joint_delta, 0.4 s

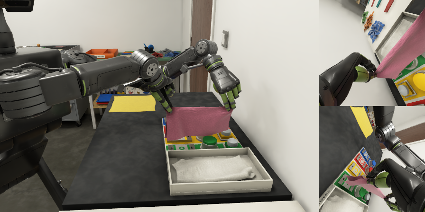R joints 97 -16 -88 60 -67 51 114, 427 302 185, 38 28 -88, -60 80 0, 0, tips 15 39 126, 25 50 126, 8 52 127, -10 43 56, -22 42 51. L joints 59 50 -21 75 69 -82 -56, 598 433 183, 33 26 -91, -61 79 1, 0, tips 15 -40 125, 24 -53 125, 7 -52 127, -10 -43 55, -22 -42 51. Torso joints 392. Base. Camera 807 -314 494, -52 76 -38, 83 56 -2

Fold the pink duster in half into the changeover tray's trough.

R481461505416499496447501t501516495i498494498m498492496r500500500l500500500 L544465483399494510430500t501487496i499504498m499508496r500500500l500500500 B500500500
